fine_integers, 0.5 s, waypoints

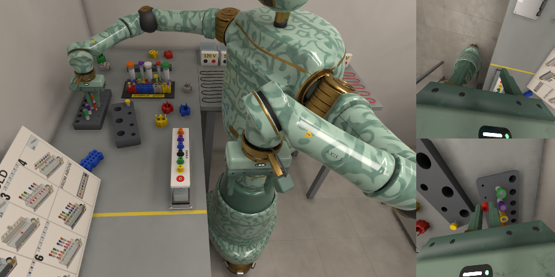R 549 -395 94, 0 1 -100, 90 -44 0, 15. L 362 332 328, -1 0 -100, 90 -43 -1, 68. Base. Camera 619 559 805, -38 -59 -72, -87 50 5
54942,-39482,9410,-26562,-16571,-136,1508,36223,33175,32780,-26552,-16671,89,6845,0,0,0

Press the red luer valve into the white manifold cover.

53917,-35130,18173,-26542,-16547,-95,10,36226,33182,32774,-26553,-16671,82,6845,8,-12,1
